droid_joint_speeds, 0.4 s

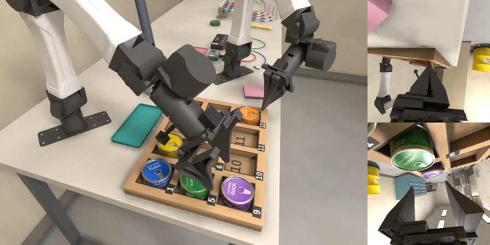R joints 28 7 119 3 91 1, 455 -91 80, 69 35 -64, -46 89 0, 75. L joints -3 -3 135 40 38 -81, 316 205 36, 12 -78 -61, 99 15 0, 0. Camera 664 -295 447, -65 40 -64, 53 85 -1

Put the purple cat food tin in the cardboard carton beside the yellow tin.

[0.08, 0.47, -0.37, -0.07, 0.09, 0.07, 0.00, 0.00, 0.00, 0.00, 0.00, 0.00, 0.00, 1.00]
